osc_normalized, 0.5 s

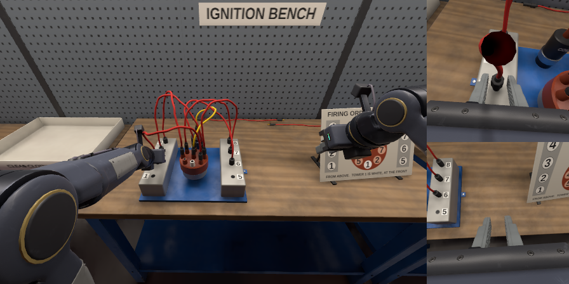R 427 -300 1136, 58 -2 -81, 2 -100 4, 23. L 572 230 982, 77 5 -63, 7 -100 0, 31. Base. Camera 59 0 1433, 80 1 -60, 1 -100 0

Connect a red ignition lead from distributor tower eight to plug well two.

[0.000, 0.000, 0.000, 0.000, 0.000, 0.000, 0.59, 0.000, 0.003, 0.000, 0.013, 0.002, 0.001, 1.00, 0.000, 0.000, 0.000]
